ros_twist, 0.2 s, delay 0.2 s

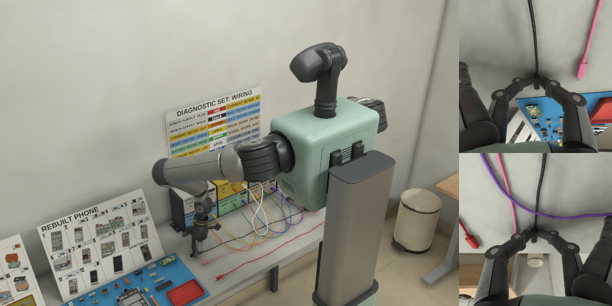R 412 -321 18, 2 -20 -98, 99 12 0, 7, tips 0 -15 145, 23 101 130, 0 10 147, -23 102 130. L 459 263 19, 6 20 -98, -97 25 -1, 7, tips 0 15 145, 23 -100 131, 0 -10 146, -23 -101 131. Base. Camera -790 902 1299, 72 -48 -50, -56 -83 -3

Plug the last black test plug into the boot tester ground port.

right_twist: {linear: {x: 0.002, y: 0.008, z: 0.065}, angular: {x: 0.00, y: 0.00, z: 0.00}}
right_gripper: {position: 0.000}
right_thumb: {thumb_x: 0.000, thumb_y: -0.010, thumb_z: 0.008}
right_index: {index_x: 0.000, index_y: -0.020, index_z: 0.016}
right_middle: {middle_x: 0.000, middle_y: 0.019, middle_z: 0.012}
right_ring: {ring_x: 0.000, ring_y: -0.025, ring_z: 0.023}
left_twist: {linear: {x: 0.000, y: -0.011, z: 0.065}, angular: {x: 0.00, y: 0.00, z: 0.00}}
left_gripper: {position: 0.000}
left_thumb: {thumb_x: 0.000, thumb_y: 0.012, thumb_z: 0.003}
left_index: {index_x: 0.000, index_y: 0.016, index_z: 0.014}
left_middle: {middle_x: 0.000, middle_y: -0.019, middle_z: 0.007}
left_ring: {ring_x: 0.000, ring_y: 0.020, ring_z: 0.016}
cmd_vel: {linear: {x: 0.000, y: 0.000}, angular: {z: 0.00}}
